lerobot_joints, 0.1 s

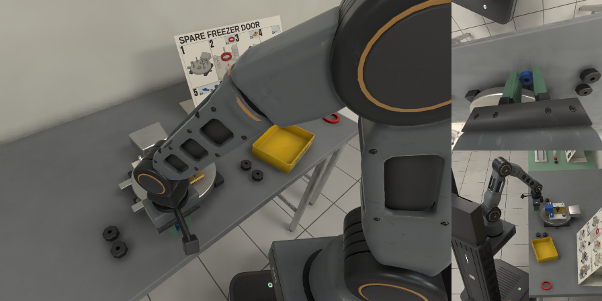R joints 25 16 125 0 39 32, 387 -150 44, 0 0 -100, 84 55 0, 23. Torso joints 456. Base. Camera 311 108 529, -8 -70 -71, -100 9 2
{"j1.pos": 24.7, "j2.pos": 15.8, "j3.pos": 125.3, "j4.pos": 0.1, "j5.pos": 38.7, "j6.pos": 31.9, "grip.pos": 24, "t1.pos": 455.9, "forward.pos": 0.0, "left.pos": 0.0, "turn_left.pos": 0.0}

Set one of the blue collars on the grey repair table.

{"j1.pos": 24.6, "j2.pos": 19.5, "j3.pos": 126.3, "j4.pos": 0.3, "j5.pos": 33.9, "j6.pos": 31.9, "grip.pos": 0, "t1.pos": 456.0, "forward.pos": 0.0, "left.pos": 0.0, "turn_left.pos": 0.0}
